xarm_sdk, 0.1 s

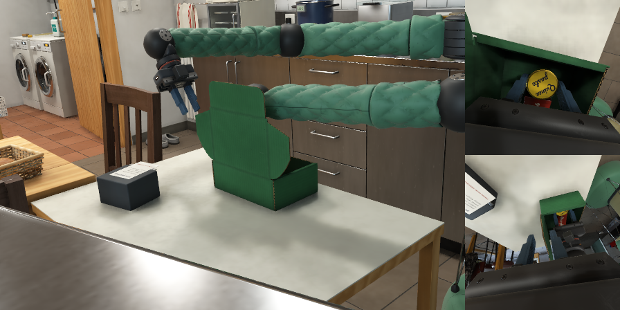R 889 -526 214, -7 56 -82, -99 -13 0, 30. L 787 -404 36, 2 -21 -98, -99 -13 1, 57. Camera 1503 698 529, -49 -81 -32, -84 54 -8
right.set_servo_cartesian([889.2, -526.0, 214.5, -179.9, 34.7, -82.3])
right.set_gripper_position(234)
left.set_servo_cartesian([786.9, -403.7, 36.4, 179.6, -12.1, -82.2])
left.set_gripper_position(437)

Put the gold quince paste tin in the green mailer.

right.set_servo_cartesian([888.9, -526.0, 214.9, -179.9, 34.7, -82.4])
left.set_servo_cartesian([786.2, -403.6, 23.8, 180.0, -12.1, -82.3])
left.set_gripper_position(576)
